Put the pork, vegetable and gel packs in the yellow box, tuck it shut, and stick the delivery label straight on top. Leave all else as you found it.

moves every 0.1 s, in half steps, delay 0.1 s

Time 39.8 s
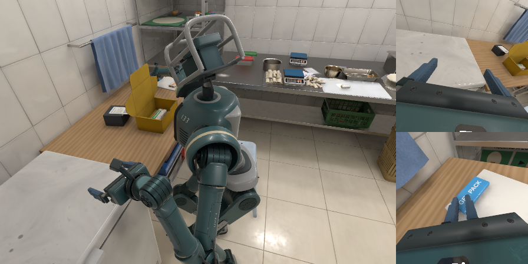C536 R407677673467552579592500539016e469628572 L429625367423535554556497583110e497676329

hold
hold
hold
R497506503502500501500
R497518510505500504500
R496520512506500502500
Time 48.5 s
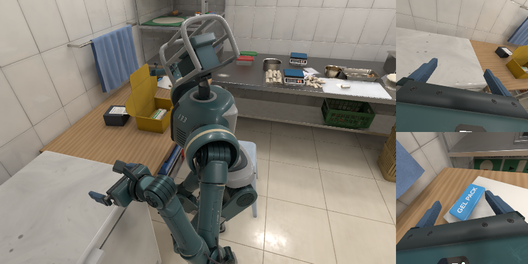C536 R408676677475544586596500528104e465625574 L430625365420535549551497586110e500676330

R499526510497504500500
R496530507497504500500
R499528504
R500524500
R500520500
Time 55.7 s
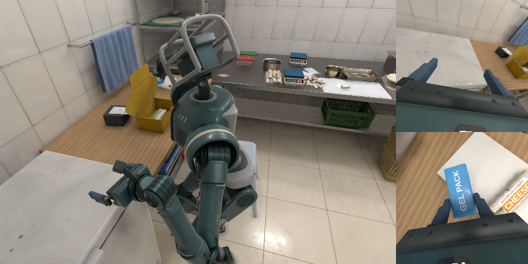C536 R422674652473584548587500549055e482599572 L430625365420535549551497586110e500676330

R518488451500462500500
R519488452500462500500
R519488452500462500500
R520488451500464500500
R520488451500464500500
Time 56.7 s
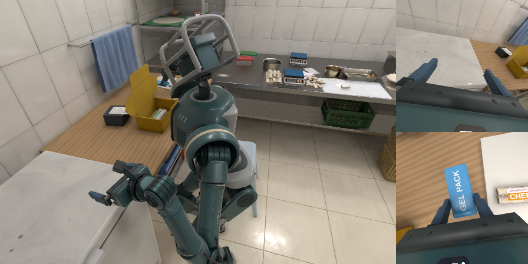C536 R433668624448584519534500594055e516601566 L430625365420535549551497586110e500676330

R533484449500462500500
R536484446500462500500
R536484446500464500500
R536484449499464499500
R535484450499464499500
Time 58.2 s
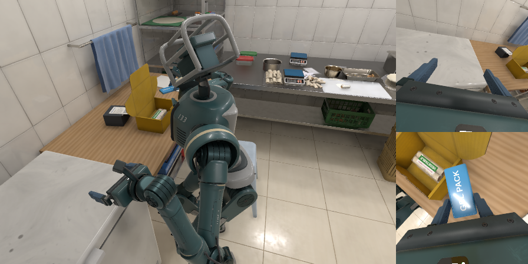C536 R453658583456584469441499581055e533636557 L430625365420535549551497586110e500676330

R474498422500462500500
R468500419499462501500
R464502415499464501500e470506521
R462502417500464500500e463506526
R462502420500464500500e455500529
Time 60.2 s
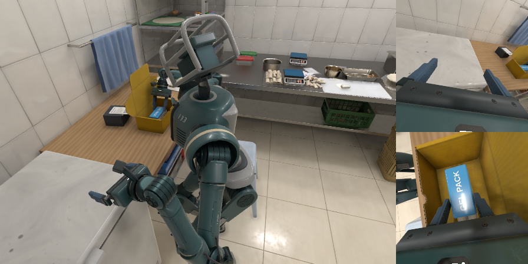C536 R436674541484584448404500528061e519638566 L430625365420535549551497586110e500676330

hold
hold
hold
R500482500
R504460501
R519440503
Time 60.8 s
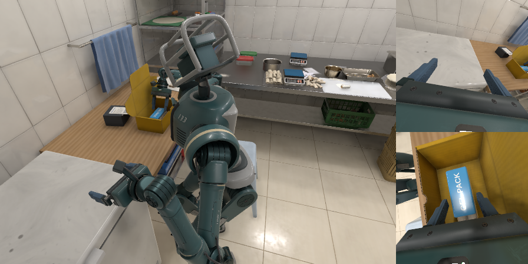C536 R436672541484584448404500529067e519637566 L430625365420535549551497586110e500676330

R531430507e514496494
R543432509e518500489
R546444509e523500486
R530468506e514500491
R510490501
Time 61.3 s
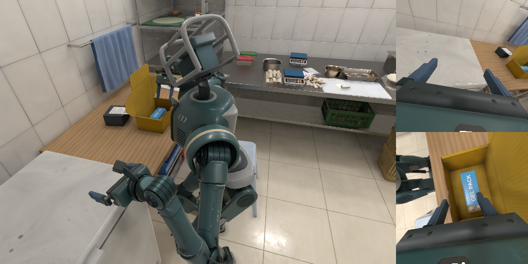C536 R446655544484584448404499529067e524636564 L430625365420535549551497586110e500676330

hold
hold
B500500499
B499501493
B498502482
B496503469
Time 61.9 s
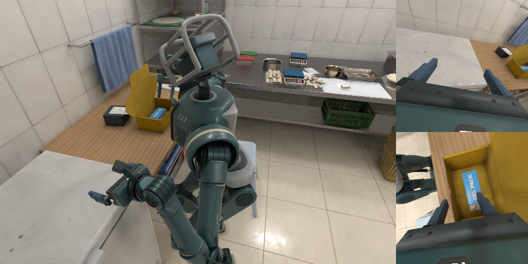C536 R447654544484584448404500529067e525636563 L429625365420535549551497586110e500676330

B495503456
B493504446
B492506437
B492507431
B492507427
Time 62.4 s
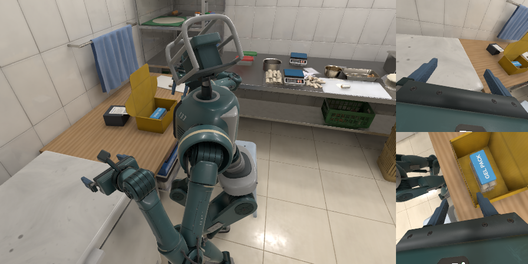C536 R469655552475584452411500546067e549636557 L420625379430535563566497575110e483676332

B491506427
B491506428
B492506430
B493506436
B494505444
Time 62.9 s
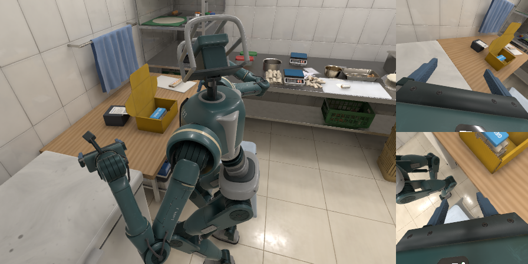C536 R505654555463584460427500569067e584636538 L410625403451535580584497554110e458676340

B494504454
B496503466
B497502478
B499501490
hold
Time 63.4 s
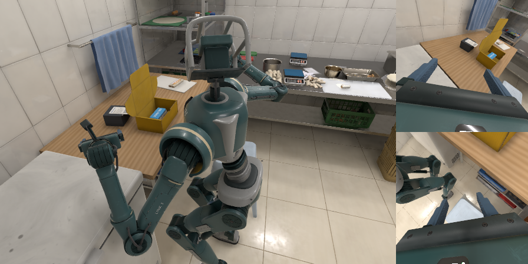C536 R526654553457584467439500579067e601636523 L407625418464535587592497540110e445676348

hold
hold
hold
E502499
E516499
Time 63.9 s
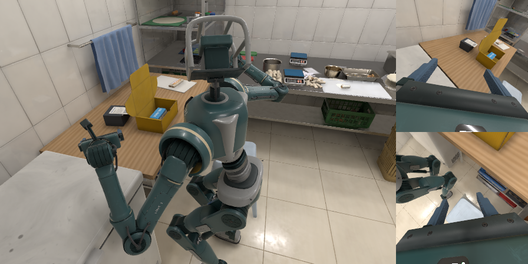C536 R526654553457584467439500579067e601636523 L407625418464535587592497539110e444676348

E544499
E578498
E605498
E618497
E613497
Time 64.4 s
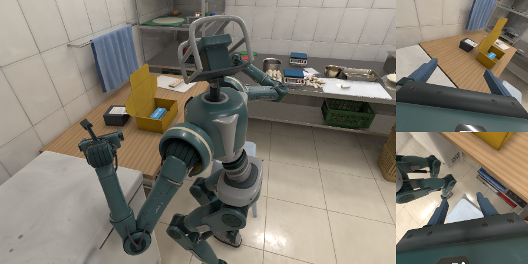C536 R526654553457584467439500579067e601636523 L407625418464535587592497539110e444676348

E590498
E556499
hold
hold
hold
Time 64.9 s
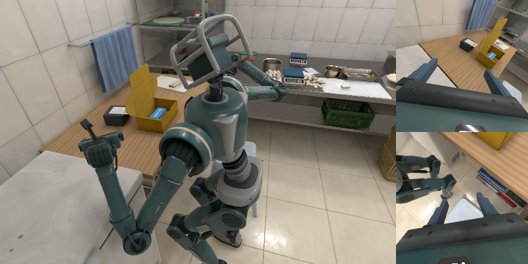C536 R526654553457584467439500579067e601636523 L407625418464535587592497539110e444676348

hold
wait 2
R477498510498496507471 L500500521493504501460
R450498523496492517500 L500502545486508499460
R430498533494488524500 L499502565479512497460
R418494538494484529500e462510566 L498502574475516498460e432426499
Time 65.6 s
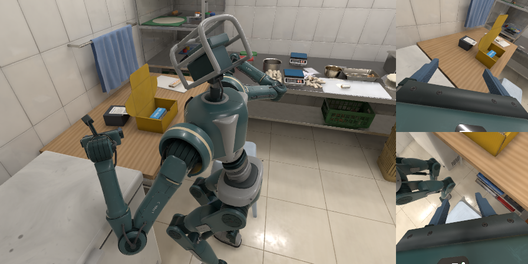C536 R521654555453581464437497578057e599636527 L407626423467539586593499536101e440672347

R411492541492484531500e453508571 L500504578473516500460e424426522
R411488541494484529500e451500568 L498504579473516500460e424436546
R413482540497484527500e445490568 L498504579473516500465e425444569
R413478540500482521500e438478571 L500502578473516500500e431450585
R414476542508480506500e423464576 L501502579475516498500
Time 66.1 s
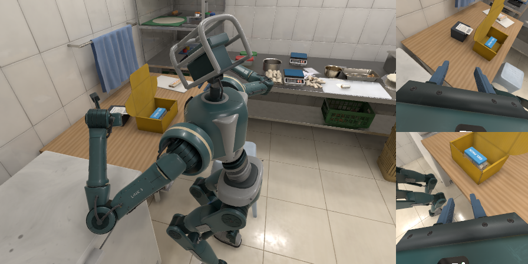C536 R497651566440564452428484568038e586636546 L407627444480561577598505522056e420653356

R417472539517478493500e408454577 L499502581475516498500
R418468538521478487500 L498502579473516500500
R420466536522478486500 L500502578473516500500e468434576
R420464533522478486500 L501502577473516500500e476424567
R416462529522480486500 L498500576475516498500e484428570
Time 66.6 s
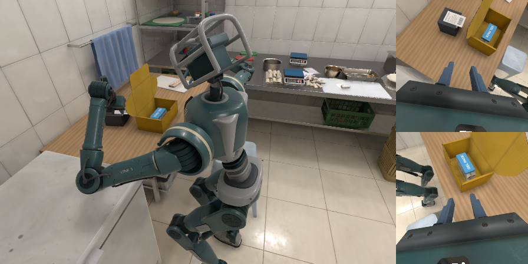C536 R474644577454573450415480548038e561624566 L407628466491579561600508504039e408638380

R416466523524484484500 L498500576475516498500e493426576
R415468519524488482500 L498500576475516498500
R414470512524494479500 L500498578475516498500
R412474506525498477500 L498500576473516500500e520430589
R413476502528498478500 L498500576473516500500e531424590
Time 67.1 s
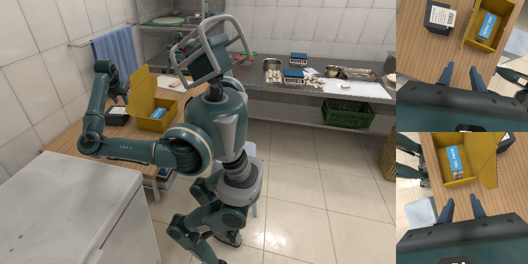C536 R451634583475589462406487531038e528608570 L407628487500592539599506487039e407620403

R417474496528498478500 L498500574476516500500e542432596
R425478497525500480500 L499500568479514500500e552448595
R439484498519500486500 L498498555483512499500
R467492499510500491500 L501500531492508499500
L501502510497502500500
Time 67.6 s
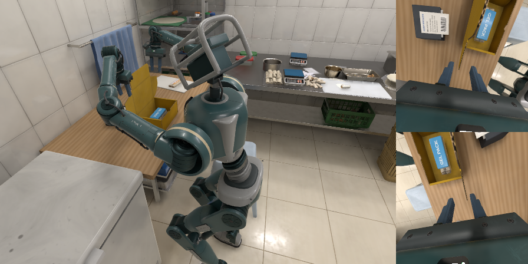C536 R430628583494598483404499528038e497596559 L406628505504599516596501473039e420603429

R500498500
L501498501
hold
R499506499 L500506500
R498532491 L500532500
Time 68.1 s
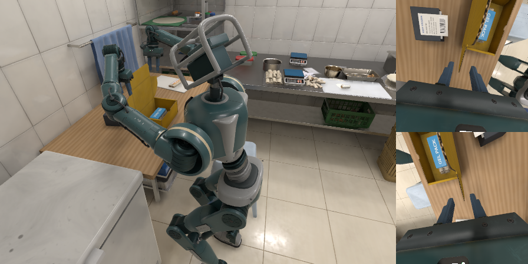C536 R428628583495599485404500528038e495596558 L406628507504599515596500472039e421603431

R497558484500502500500 L500558500
R497560487 L501562501
R498546491 L501548504
R499526496 L503526503
L501508501
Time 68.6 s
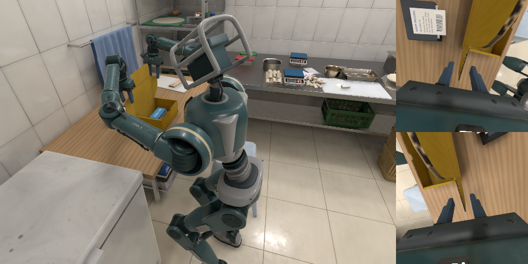C536 R428639580495599485404500529038e499601562 L406639507504599515596500472039e418610429

R500500500
R500500500500500500463 L500500500500500500462
hold
hold
hold
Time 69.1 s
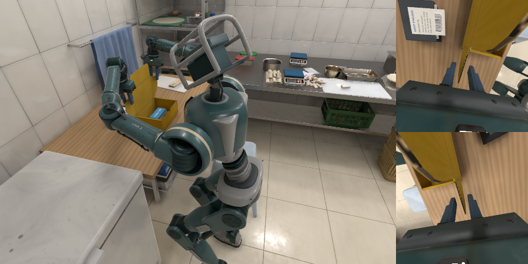C536 R428641580495599485404500529023e500601562 L407641507504599515596500472024e418611429

hold
hold
hold
hold
R500498500500502500500
R504498499500512500500 L504500499499490499500
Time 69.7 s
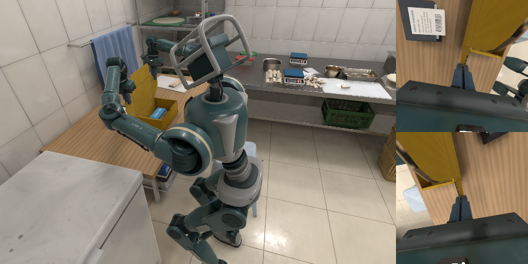C536 R428641580495599485404500529002e500601562 L407641507504599515596501472002e417611429

R509498498500522500500 L509500498499478499500
R512498495500528500500 L513500497500470500500
R512500495500534500500 L513500497500466500500
R512500492500536500500 L514500498500464497500
R512500492500536500500 L514500501500464497500
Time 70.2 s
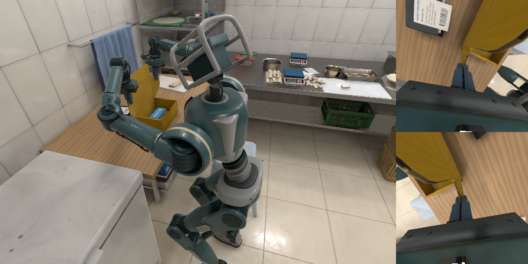C536 R430641579492599487414500551002e505601564 L409641507500599516600501496002e417611427

R512498492500538500500 L514500501499464499500
R510498491500538500500 L515500502499464499500
R510498491500536500500 L515500502499462499500
R509498489500536500500 L515500505499464499500
R509498489500536500500 L515500505499464499500
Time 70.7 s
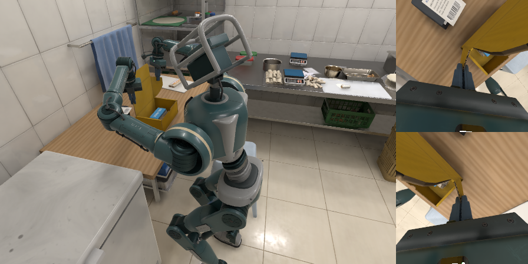C536 R433641576488599490437500577002e512602567 L413641507495599515595501531002e417610427

R506498489500536500500 L514500507500464497500
R505500488500536500500 L514500507500464497500
R505500488500536500500 L512500508499464499500
R505498488500538500500 L512500508500464500500
R504498486500536500500e513490499 L511500509501464499500
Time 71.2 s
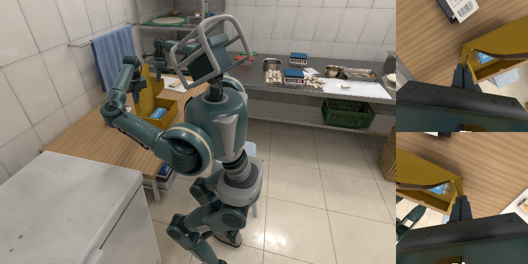C536 R435641573486599495467500594002e516601568 L417641509490599512579501561002e419609430

R504500486500536500500 L511500509500464497500
R504500486499536501500 L509500510500464497500
R501500486499536501500 L509500510499464499500
R498498486500536500500 L508500512499464499500e517484517
R498498486501536501500 L508500512501464499500e516484518
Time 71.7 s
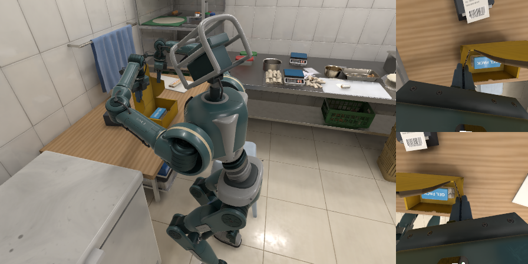C536 R436641569485599500501500600002e518600567 L419641512486599508553501585002e422607434

R498500486500536503500 L508502512501464499500e516492518
R502502485499536508500 L511504512504466504500
R508504485502534514500 L515506511505468509500
R515508487504528520500 L519510507509472516500
R518512487504522526500 L524512503510478520500
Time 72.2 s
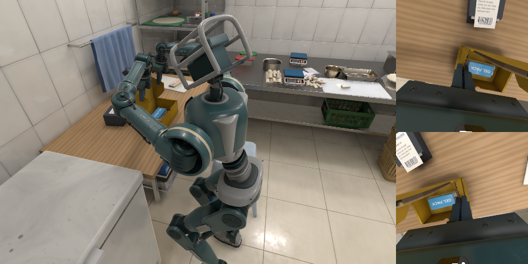C536 R437642565479598507534500594002e521600568 L422642515478597505523500597002e426604438

R523516490505514530500 L527516497510486526500
R526520493508506533500 L527520495511494530500
R526522496511500533500 L526522493509500532500
R526524496511498533500 L527524492509502532500
R524526497511498533500 L526528493509502532500
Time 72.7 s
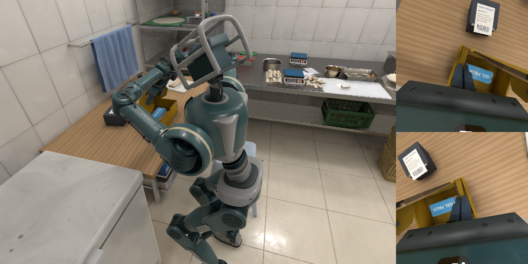C536 R443647562451586516539505592002e540610570 L429647514450586512517496598002e426603438

R523528499512498532500 L525530492509502532500
R520530498512498532500 L523532493508504533500
R518532500512498532500 L520532493508504533500
R517534501512498532500 L519534494508502533500
R515534502512498529500e557542468 L516536494508502533500
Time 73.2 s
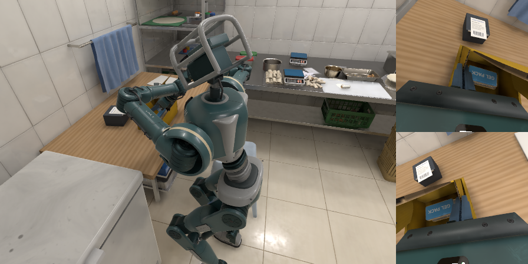C536 R449655561426563523534506594002e561625565 L434655512425563520522494597002e430602442

R513532502511500528500 L514534495508502530500
R508528503509500522500 L510530496506502524500e520524525
R504518502505500512500 L506520498503500513500
hold
hold
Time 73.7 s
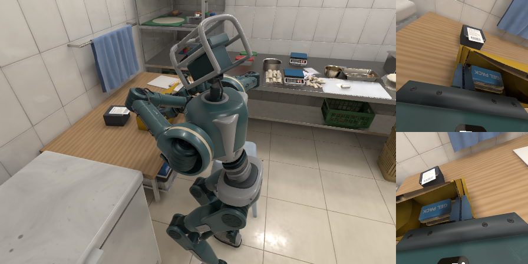C536 R451661560413542526531506595002e573634558 L437661511413543524524495597002e436606449

hold
L500500500500500500500
hold
hold
hold
L500500500500500500500
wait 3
R499502501500502497520 L500500500500500500520
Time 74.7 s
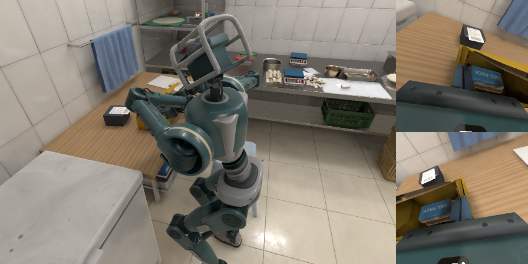C536 R451661560413543526531506595002e573634558 L437661511413544524524495597002e436605449

L501502499
R500500500 L501504499503500500500
hold
L500500500501500499500
R509496498 L506496498
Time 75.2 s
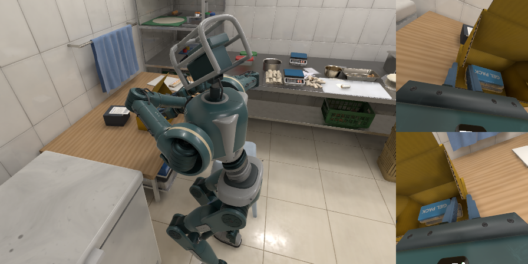C536 R451661560414544526532506595022e573634558 L437662511413543524524494597022e436606449

R523490493500500500518 L517492495500500500478e499510501
R531472496493502498500 L527482492500500500500e496516501
R531454508483502493500 L532472485500502497500e500490497
R520440522472504490500 L518462478504504489500e493454480
R505430536464504489500 L497452473507508483500e474434453
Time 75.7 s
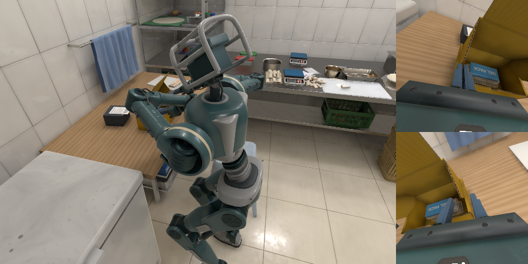C536 R458654561416549524534513593040e578635554 L443657508415545526526493596000e436606449

R495424537457504487500 L481446469509510476500e459434430
R492432531453506486500 L472442469509512474500e446454415
R493444522451506484500 L462446472509512474500e438478406
R496464511450506483500 L449462478510512472500e437500401
R500478506450506483500 L440480489512514468500e437530401
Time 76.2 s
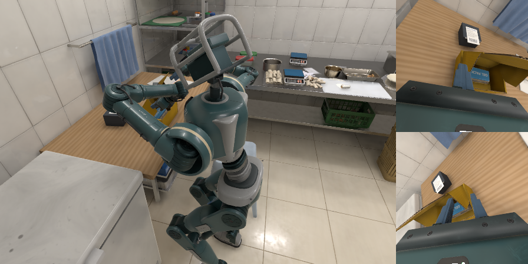C536 R457636570424565504543545579040e569629561 L436642500431561538532479592000e424593429

R500484503450508483500 L433498500511516467500e440554409
R500486500451508484500 L431512510512514468500e454556421
R499488499451506484500 L433522514512512471500
R501488499451506484500 L432528517510514472500
R500490497451506484500 L434532521510514472500
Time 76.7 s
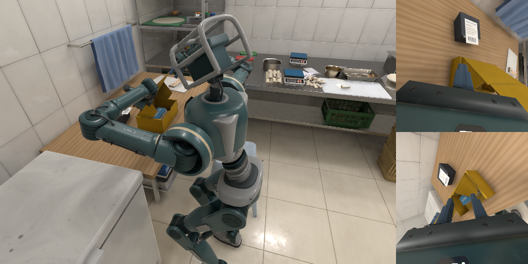C536 R457631570435572475556568548040e560623566 L418644502457574553534459585000e410605406

R500490494450506483500 L439534525512512471500
R500488494450508483500 L444536528510514469500
R499484493453506483500 L451538532512516468500
R498482489453504483500 L465542542513516467500
R497478484451504484500 L483546550513514467500
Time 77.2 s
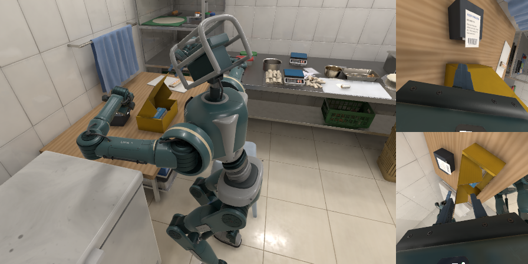C536 R457627569443563447570571510040e553619568 L402655510488576564530441575000e407620399

R496476480450504483500 L504546555512514468500
R496474477453504483500 L519542555510514469500
R496478477460504485500 L523536550510514472500
R497484484472502490500 L518526535508510479500
R499492493486500496500 L508514515
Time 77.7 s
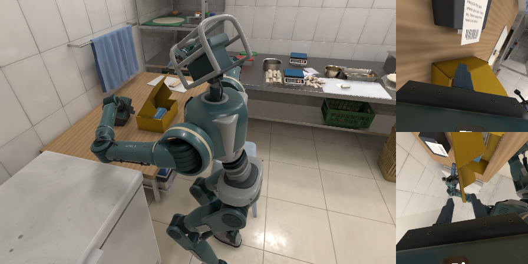C536 R455621563448544426579557479040e548618570 L405666524519568571520427565000e410635411

hold
hold
L500500500
R498504494 L504504504
R491512481501498501500 L512510513
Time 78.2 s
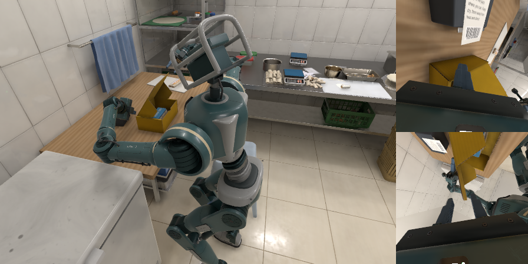C536 R455621563449541425579556477040e548618570 L406667525521567571519426564000e411637413

R486516472 L519518518500498500500
R483514472 L523520520
R484514476 L522516515
R487512479 L518510508
R490508485 L511504501
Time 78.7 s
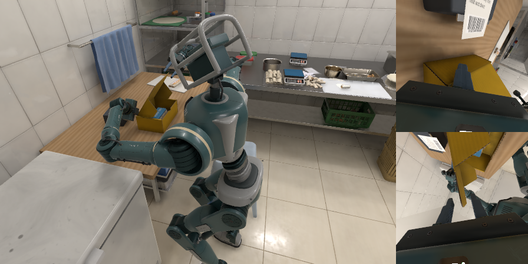C536 R452624556449541424579557478040e548618570 L410671529520567571518426564000e412639416

L506500498
R499502499
hold
R501500499500500500460
hold
hold
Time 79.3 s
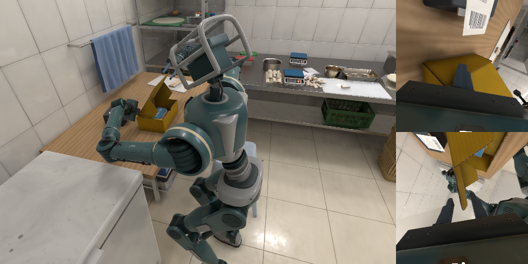C536 R451625554449541424579557478038e547618570 L412671529520567572518426564000e412639416

hold
hold
hold
hold
hold
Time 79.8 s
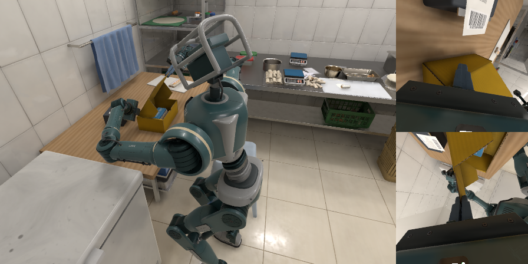C536 R451625554449541424579557478003e547618570 L412671529520567572518426564000e412639416

R501502501501500507500
R506504500503500516500
R509508498506500524500
R511510498508500533500
R511512498509500537500
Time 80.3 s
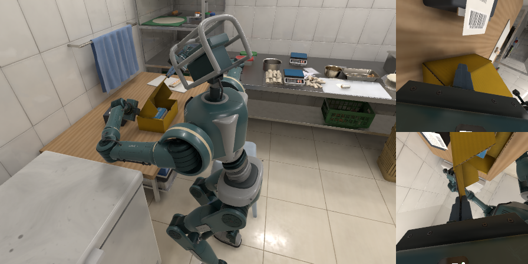C536 R451626554447539425575563480002e551620569 L412671529520567572518426564000e412639416

R509514498509500537500
R509514498509500537500
R509514498509502537500
R507516499510502539500
R504516499510500539500
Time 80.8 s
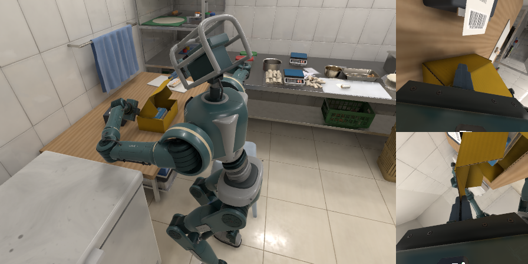C536 R455630553435524428546588487002e561624566 L412671529520567572518426564000e412639416

R504516499510500539500
R504516499510502539500e513512491
R501516499509502537500e507512493
R500516500512500538500e500508497
R500516500512500538500
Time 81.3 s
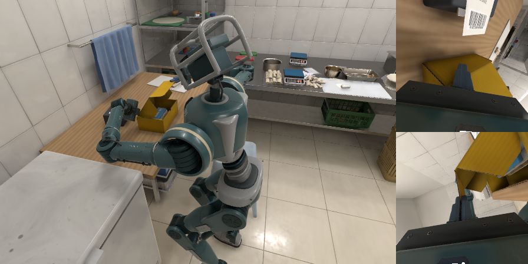C536 R456635553429506430513599496002e565626563 L412671529520567571518426564000e412639416

R497516500510502539500
R497516500510502539500
R496516501510502539500
R496516501510500539500
R494516502512500538500
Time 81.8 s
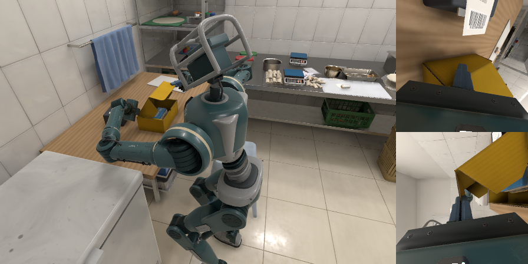C536 R456640553430488430478597506002e562626565 L412671529520567571518426564000e412639416

R493516501512500538500
R493514501512500538500
R493514501511500536500
R491512502509500532500
R494506500506500519500
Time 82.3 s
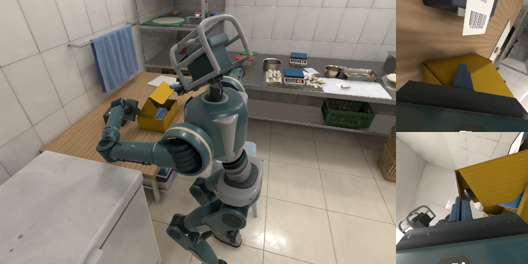C536 R454644554437472428446583515002e551624569 L412671529520567571518426564000e412639416

R501498499500500497500
R506490498497500481500
R507488496494500476500
R507486496493500474500
R507486499493500471500
